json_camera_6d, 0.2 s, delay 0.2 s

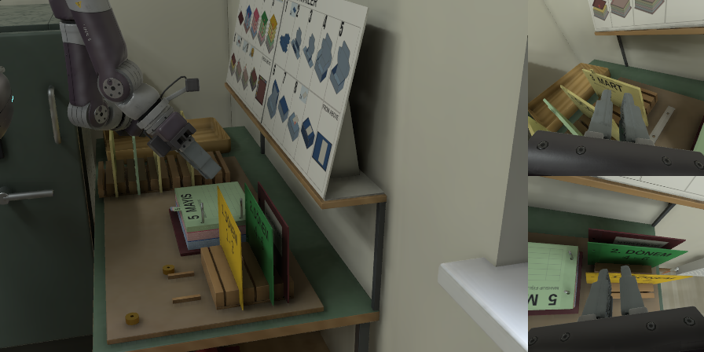R -100 -12 1159, 68 69 25, 35 0 -94, 16. L -247 -136 1468, 48 -3 88, 70 62 -36, 15. Base. Camera 1391, -2 -93 -37
{"right": {"position": [-0.100, -0.012, 1.159], "rotation": [0.648, -0.723, 0.239, 0.348, 0.002, -0.937], "gripper": 0.016}, "left": {"position": [-0.247, -0.136, 1.468], "rotation": [0.535, -0.782, -0.318, 0.696, 0.622, -0.358], "gripper": 0.015}, "base": [0.000, 0.000, 0.000]}

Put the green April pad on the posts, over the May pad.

{"right": {"position": [-0.100, -0.011, 1.159], "rotation": [0.648, -0.723, 0.239, 0.348, 0.002, -0.937], "gripper": 0.016}, "left": {"position": [-0.286, -0.158, 1.500], "rotation": [0.293, -0.924, 0.245, 0.946, 0.243, -0.216], "gripper": 0.015}, "base": [0.000, 0.000, 0.000]}
